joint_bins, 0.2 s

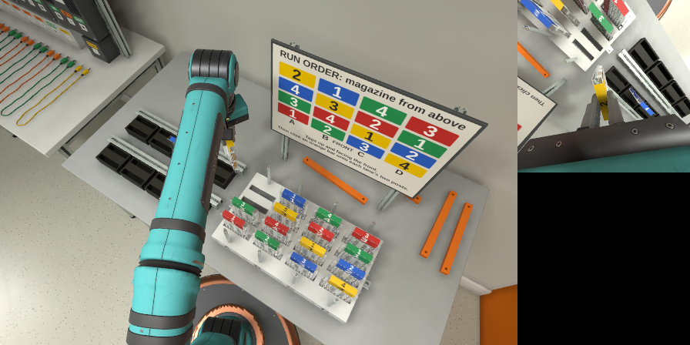R joints -30 -12 101 0 92 -32, 462 237 246, 0 1 -100, -88 47 1, 13. Base. Camera 154 -116 905, 37 31 -88, 59 -81 -3

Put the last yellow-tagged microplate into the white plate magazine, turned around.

146 122 140 129 123 64 1 128 128 128
